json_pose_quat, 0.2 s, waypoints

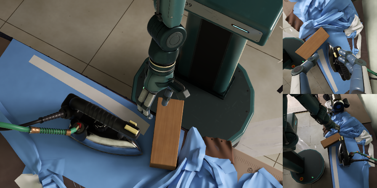R 437 22 995, 36 12 -93, 89 -33 30, 45, tips 0 -33 122, 10 27 123, -10 27 123. Camera 860 206 2045, -38 -20 -90, -49 87 2
{"arm": {"position": [0.437, 0.022, 0.995], "rotation": [0.057, 0.794, 0.576, 0.184], "gripper": 0.045, "thumb": [0.000, -0.033, 0.122], "index": [0.010, 0.027, 0.123], "middle": [-0.010, 0.027, 0.123]}}

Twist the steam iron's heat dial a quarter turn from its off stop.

{"arm": {"position": [0.423, 0.009, 0.983], "rotation": [0.071, 0.857, 0.470, 0.201], "gripper": 0.033, "thumb": [0.000, -0.021, 0.120], "index": [0.010, 0.020, 0.122], "middle": [-0.010, 0.020, 0.122]}}
